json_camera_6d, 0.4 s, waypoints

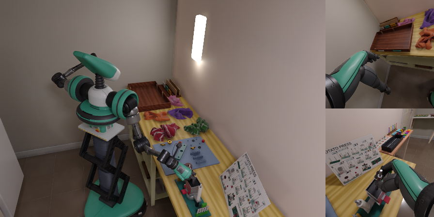R 175 385 1295, 51 44 74, 60 43 -67, 4, tips 14 36 124, 24 53 125, 6 58 125, -10 42 56, -22 42 51. L -500 -287 1970, -4 86 52, -50 43 -75, 96, tips 15 12 123, 21 -106 124, 4 -106 125, -13 -107 122, -28 -104 102. Base. Camera 2044, 4 -85 -52
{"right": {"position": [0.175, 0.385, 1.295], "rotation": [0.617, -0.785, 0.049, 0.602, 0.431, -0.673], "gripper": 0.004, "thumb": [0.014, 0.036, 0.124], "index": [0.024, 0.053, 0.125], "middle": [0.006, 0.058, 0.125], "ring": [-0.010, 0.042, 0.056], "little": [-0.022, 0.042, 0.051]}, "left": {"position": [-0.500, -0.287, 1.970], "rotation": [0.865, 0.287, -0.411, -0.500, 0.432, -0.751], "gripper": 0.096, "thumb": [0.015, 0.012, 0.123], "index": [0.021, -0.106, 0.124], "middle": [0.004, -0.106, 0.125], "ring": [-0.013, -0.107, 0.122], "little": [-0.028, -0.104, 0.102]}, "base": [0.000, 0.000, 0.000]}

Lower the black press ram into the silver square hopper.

{"right": {"position": [0.175, 0.393, 1.300], "rotation": [0.617, -0.785, 0.048, 0.601, 0.432, -0.673], "gripper": 0.000, "thumb": [0.015, 0.054, 0.117], "index": [0.022, 0.046, 0.122], "middle": [0.005, 0.048, 0.121], "ring": [-0.010, 0.043, 0.056], "little": [-0.021, 0.041, 0.052]}, "left": {"position": [-0.500, -0.287, 1.971], "rotation": [0.865, 0.287, -0.412, -0.500, 0.431, -0.751], "gripper": 0.096, "thumb": [0.015, 0.012, 0.123], "index": [0.021, -0.106, 0.124], "middle": [0.004, -0.106, 0.125], "ring": [-0.013, -0.107, 0.122], "little": [-0.028, -0.104, 0.102]}, "base": [0.000, 0.000, 0.000]}
